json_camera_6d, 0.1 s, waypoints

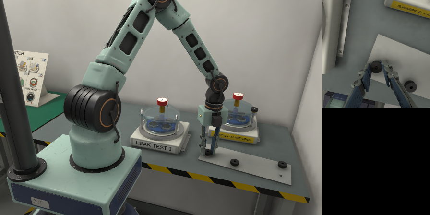R 185 164 989, -3 91 41, 98 -6 20, 28. Base. Camera 1437, 3 -91 -41
{"arm": {"position": [0.185, 0.164, 0.989], "rotation": [-0.211, -0.411, 0.887, 0.977, -0.061, 0.204], "gripper": 0.028}, "base": [0.000, 0.000, 0.000]}

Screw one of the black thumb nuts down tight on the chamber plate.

{"arm": {"position": [0.185, 0.164, 0.989], "rotation": [-0.208, -0.413, 0.887, 0.978, -0.066, 0.199], "gripper": 0.018}, "base": [0.000, 0.000, 0.000]}
